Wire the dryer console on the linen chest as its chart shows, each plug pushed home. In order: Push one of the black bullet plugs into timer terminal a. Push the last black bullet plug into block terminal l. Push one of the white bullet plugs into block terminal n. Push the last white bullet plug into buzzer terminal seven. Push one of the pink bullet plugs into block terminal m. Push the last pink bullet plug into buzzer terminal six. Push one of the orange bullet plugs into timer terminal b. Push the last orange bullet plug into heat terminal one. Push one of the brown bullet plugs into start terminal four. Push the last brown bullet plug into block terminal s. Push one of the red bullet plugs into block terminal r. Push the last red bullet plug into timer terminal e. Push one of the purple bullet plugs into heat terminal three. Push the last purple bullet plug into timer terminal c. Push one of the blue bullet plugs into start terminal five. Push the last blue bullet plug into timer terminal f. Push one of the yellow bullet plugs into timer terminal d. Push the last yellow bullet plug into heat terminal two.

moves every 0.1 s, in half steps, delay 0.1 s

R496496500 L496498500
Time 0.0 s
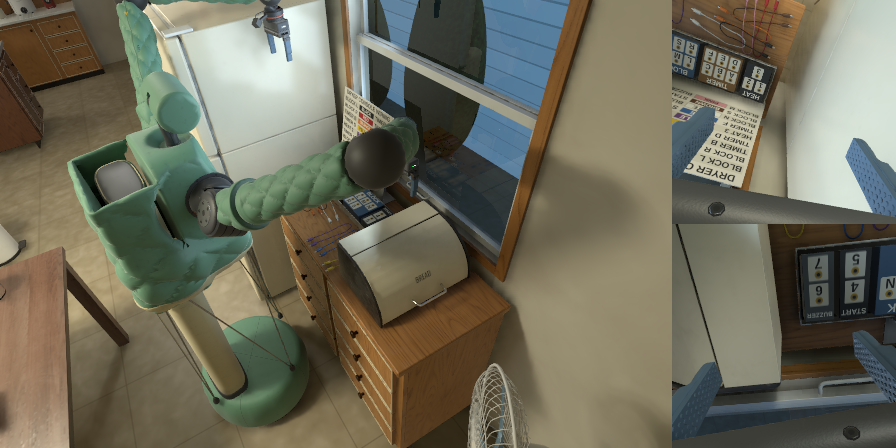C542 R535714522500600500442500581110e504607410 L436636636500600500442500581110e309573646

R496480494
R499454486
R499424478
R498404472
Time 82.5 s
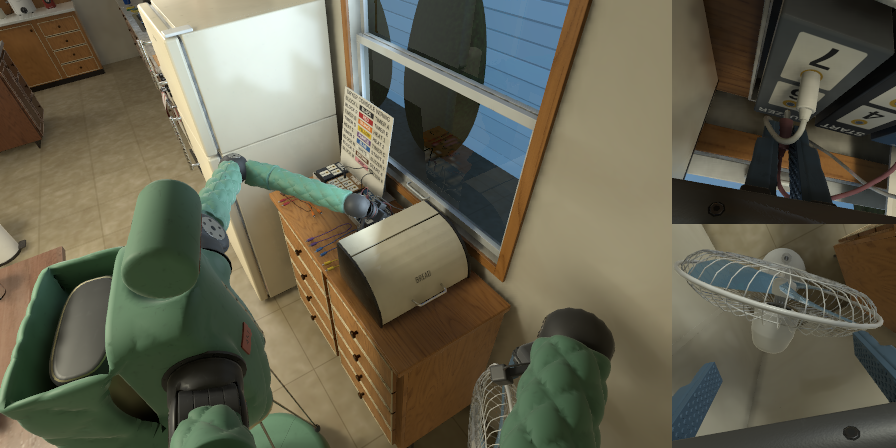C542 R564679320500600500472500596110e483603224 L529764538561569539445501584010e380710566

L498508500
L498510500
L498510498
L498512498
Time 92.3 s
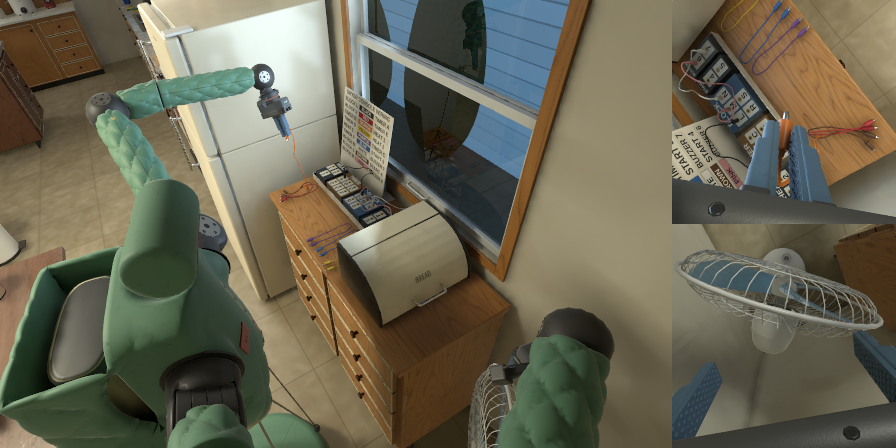C542 R564679320500600500472500596110e484603224 L436687578526593474415535539010e310628534

L528530398519518487500
L524556411519518487500
L516582437519518487500
L508598464519518487500
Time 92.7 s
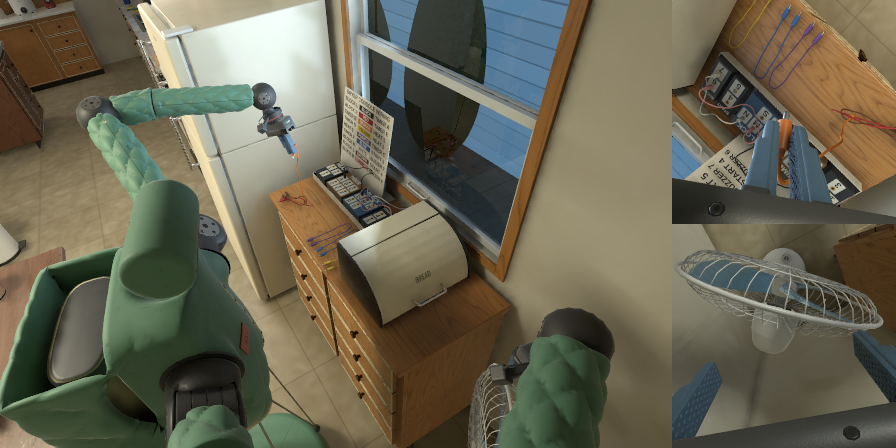C542 R564679320500600500472500596110e484602224 L443695556533593484425536556010e305628530

L503610484519518487500
L498612496521518487500
L502612504521518487500
L507608512521516487500
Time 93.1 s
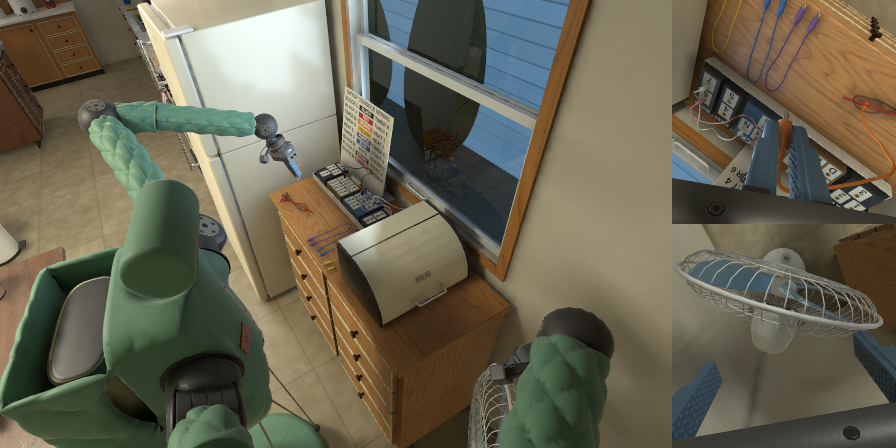C542 R564679320500600500472500596110e484602224 L444718554540592492437533570010e304631531

L524600530521516487500
L541584549521518487500
L558562570521518487500
L567540582521518487500
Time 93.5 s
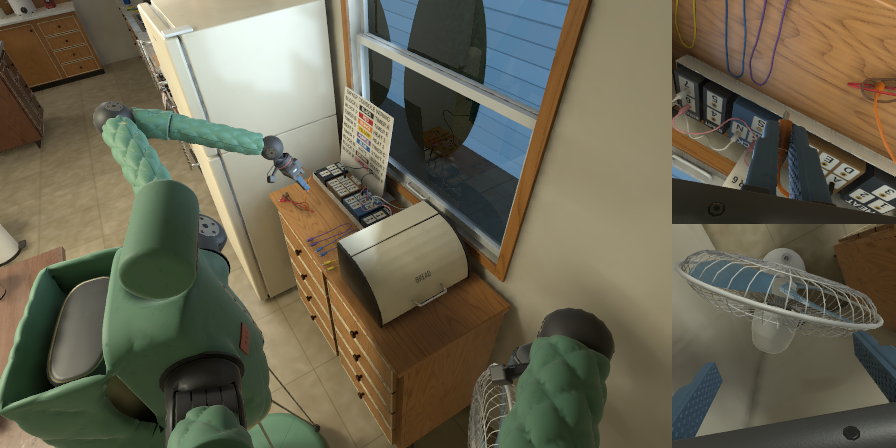C542 R564679320500600500472500596110e484602224 L450738561547588499449528581010e310637538

L571526589523518487500
L571518589523518487500
L571516589521516485500
L573516589521516485500
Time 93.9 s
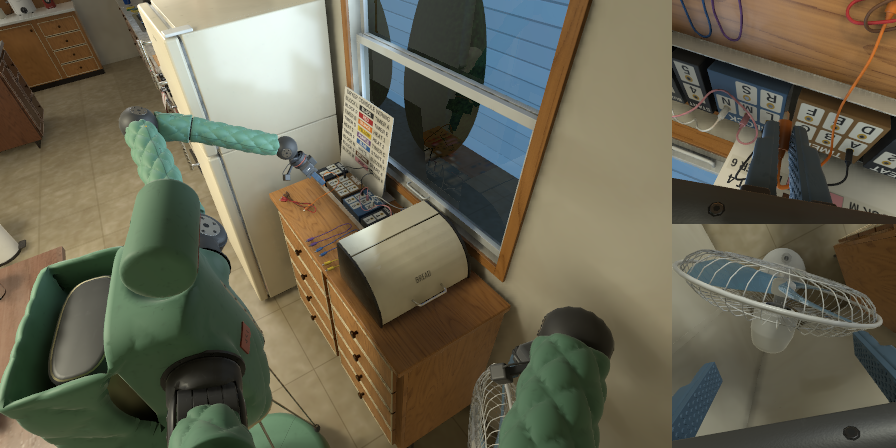C542 R564679320500600500472500596110e484602224 L465744580555583505463519591010e320647548

L575516589521518487500
L573516589521516487500
L571524587521516487500
L563532578521516487500
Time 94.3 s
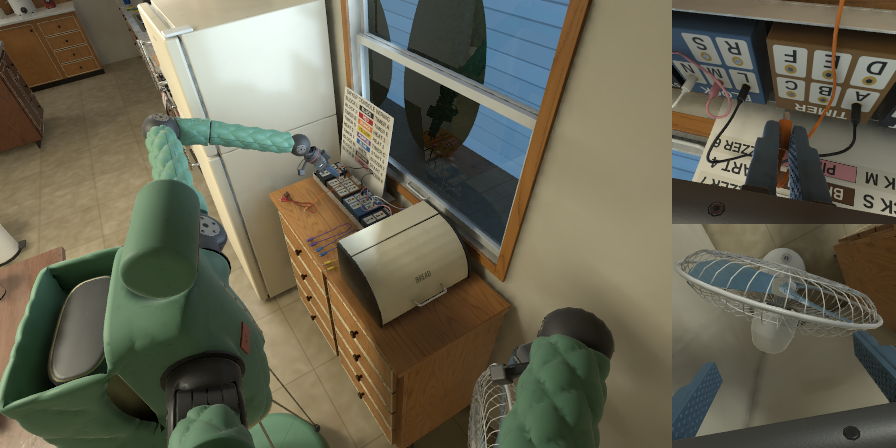C542 R564679320500600500472500596110e484603224 L480749598564577509476509597010e332659557

L548542559519514489500
L530548540515510491500
L513544519
L504532504
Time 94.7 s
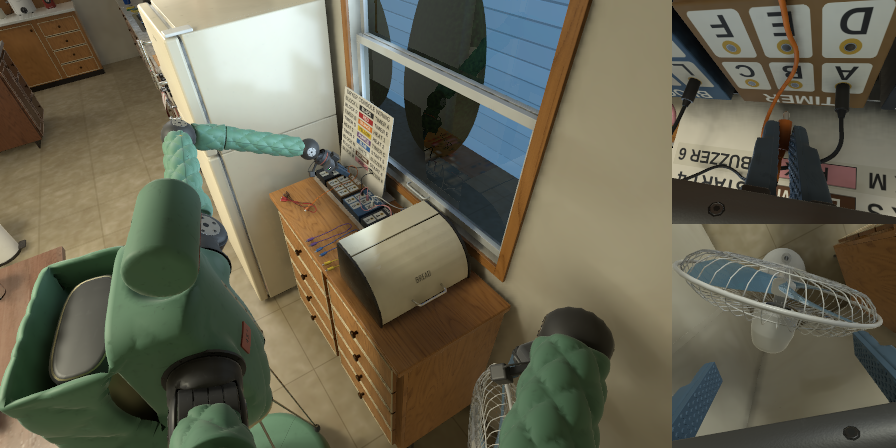C542 R564679320500600500472500596110e484603224 L490759609570571510486499599010e342668562

L498518500
L500508498
hold
hold
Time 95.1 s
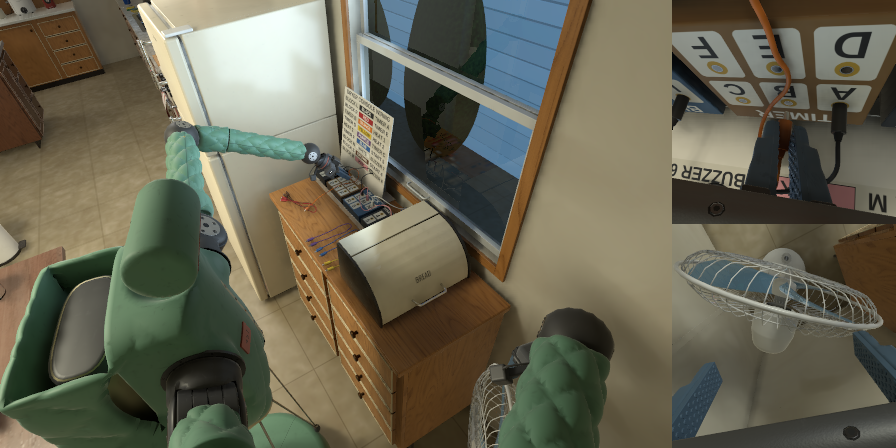C542 R564679320500600500472500596110e484603224 L490763610570571511486499599010e344670563

hold
hold
L496498498502500498500
L494502498502500496500
L496506498500500496500
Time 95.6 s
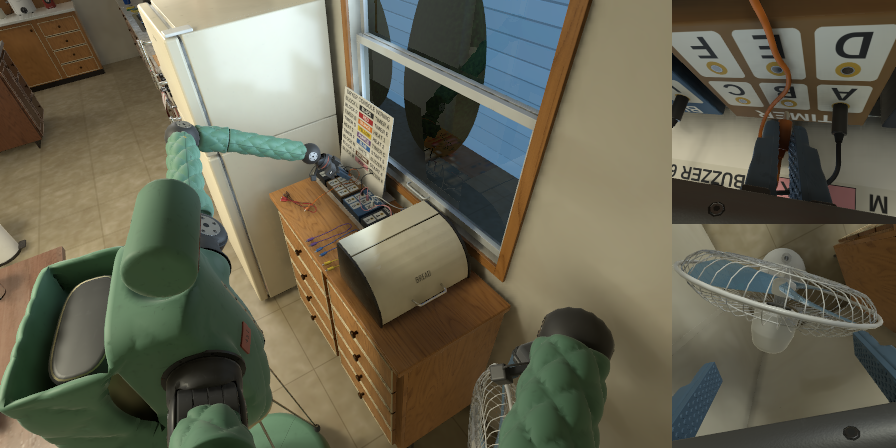C542 R564679320500600500472500596110e484603224 L490764610570571511486499599010e344670563

L498508498
L498508498
L498508498
L498510498
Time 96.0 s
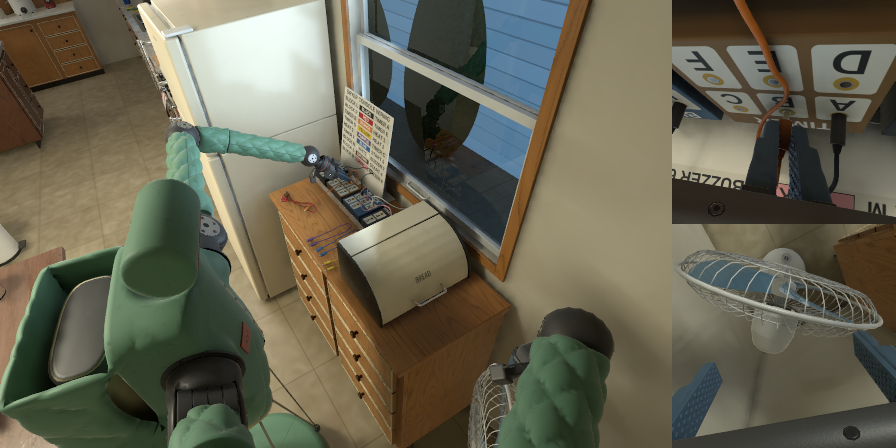C542 R564679320500600500472500596110e484603224 L490766610571569511486499599010e345671563

L498512498
L498516498
L498518498
L498518498
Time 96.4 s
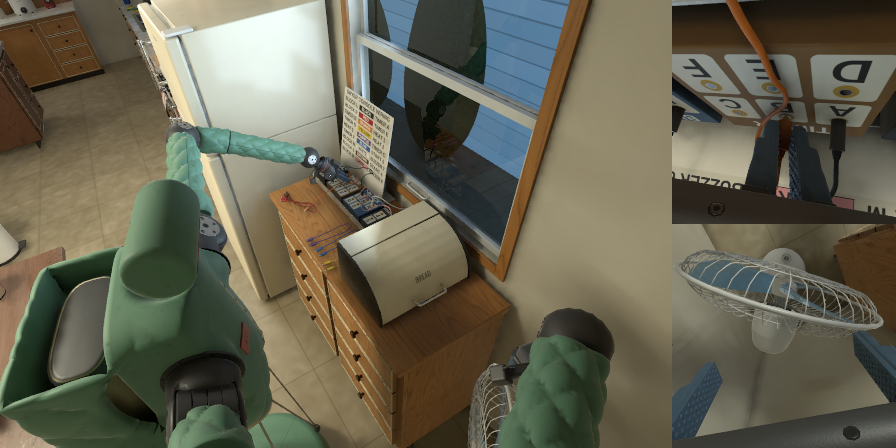C542 R564679320500600500472500596110e484602224 L490767610572568512485499599010e345671563

hold
hold
L496502498
L496496498
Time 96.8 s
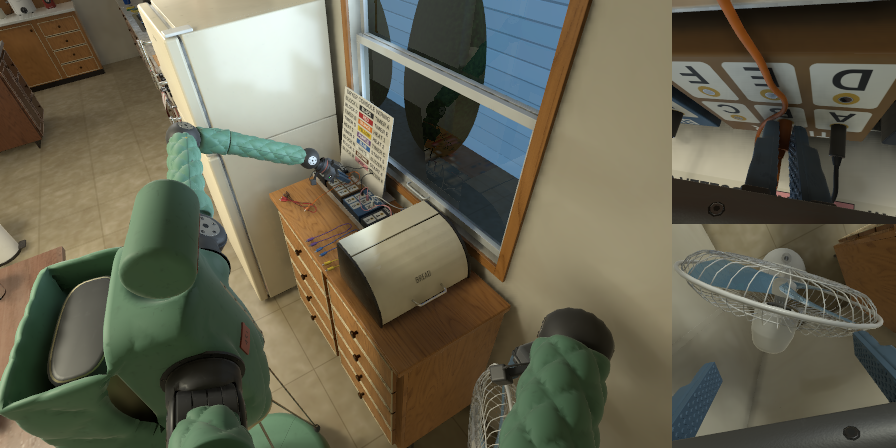C542 R564679320500600500472500596110e484602224 L490768610572568511485499599010e345672563

L496494498
hold
hold
L498494498502500500514
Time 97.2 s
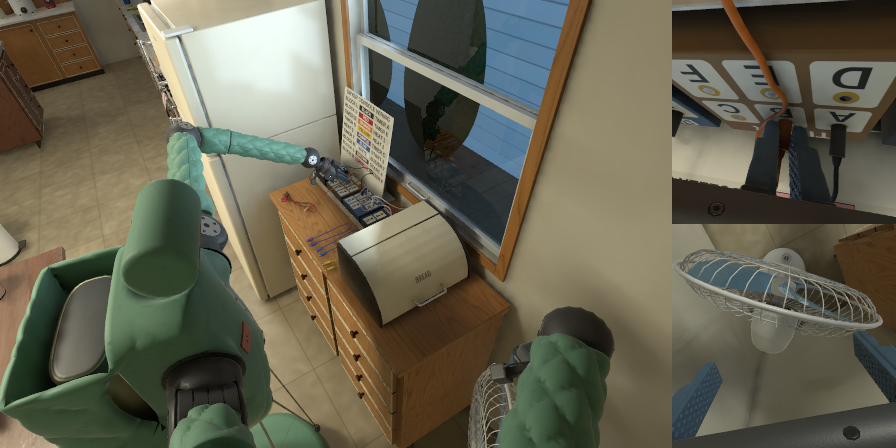C542 R564679320500600500472500596110e484603224 L490768610571569511486499599010e345671563

hold
L496494498500500500500
hold
hold
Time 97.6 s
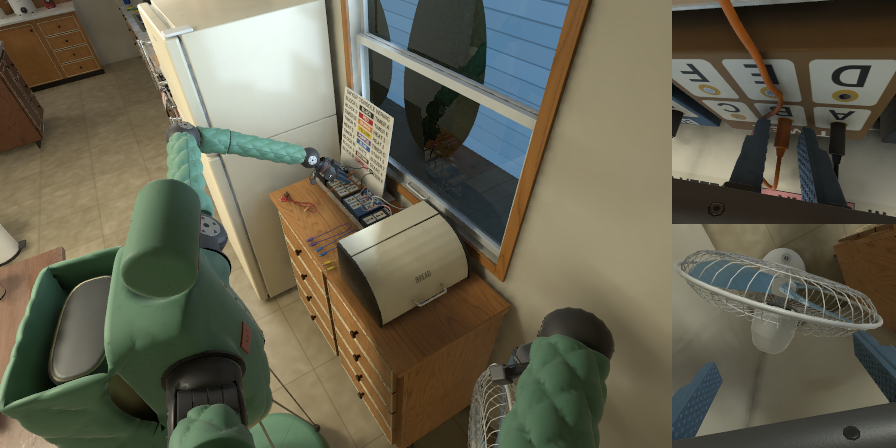C542 R564679320500600500472500596110e484603224 L490767610571569511486499599024e345671563

L500496498
hold
hold
hold
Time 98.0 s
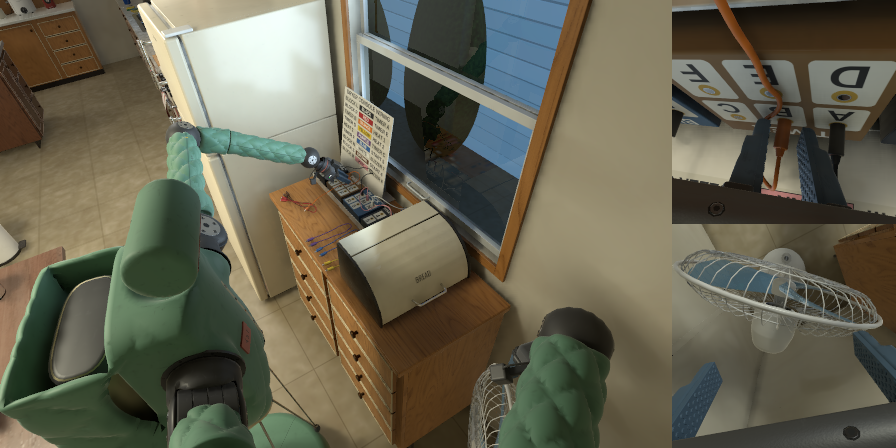C542 R564679320500600500472500596110e484603224 L490767610571569511486499599024e345671563

L484476495500500500503
L470456494500500502503
L456430491497494510503e467470486
L453418485493488522500e465468484
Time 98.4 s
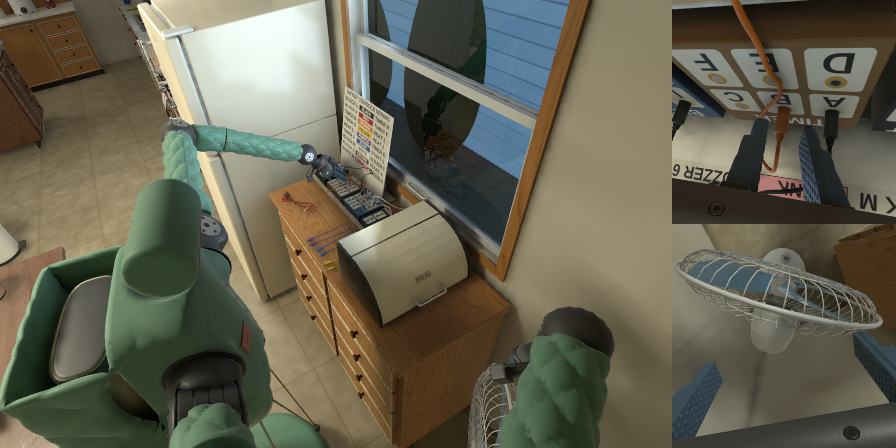C542 R564679320500600500472500596110e484603224 L486762609570570511485499599027e342668562

L445408475490482529500
L440418462488480533500
L427454451488480533500
L414490440488480535500
